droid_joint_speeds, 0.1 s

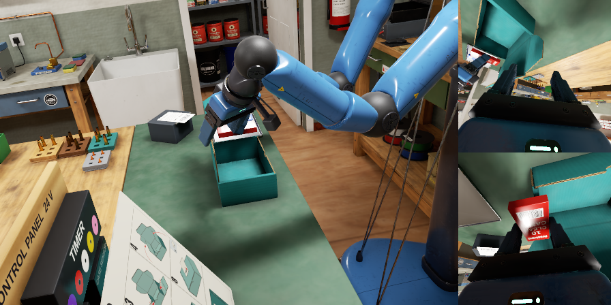R joints -19 26 103 -9 -105 17, 611 -68 1013, 42 -1 -91, 4 100 0, 56. L joints 13 47 83 38 -112 -51, 693 224 1135, 31 -51 -80, 86 52 0, 70. Torso joints 694. Base. Camera 765 1008 1493, -10 -88 -46, -98 17 -11

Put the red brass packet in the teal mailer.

[-0.39, 0.33, -0.59, -0.15, 0.20, 0.36, 0.42, 0.00, 0.00, 0.01, 0.00, 0.00, 0.00, 0.25, 0.000, 0.000, 0.000, 0.00]
